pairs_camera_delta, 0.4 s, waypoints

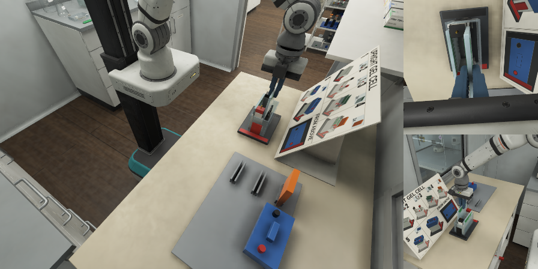R 235 -137 618, -1 65 76, 85 40 -33, 6. Base. Camera 550, 0 -65 -76

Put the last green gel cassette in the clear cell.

position x=-1 y=+33 z=+41 rotation rx=+0.0 ry=+0.0 rz=+0.0 grip=-6 | base forward=+0 left=+0 turn_left=+0.0
